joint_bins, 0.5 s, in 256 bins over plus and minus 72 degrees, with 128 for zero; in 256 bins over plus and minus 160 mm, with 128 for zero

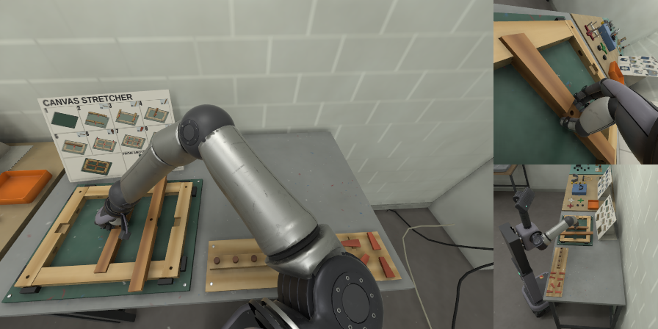R joints 115 8 35 87 -73 -9 19, 558 54 21, 7 -3 -100, 64 77 2, 24, tips 12 20 104, 17 56 105, 3 56 105, -11 56 102. Torso joints 774. Base. Head -43 48. Camera 108 -55 587, 49 -46 -74, -68 -73 0

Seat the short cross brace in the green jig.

127 127 127 127 128 129 129 26 128 125 131 128 131 129 127 130 128 128 128 128 128 128 128 128 128 128
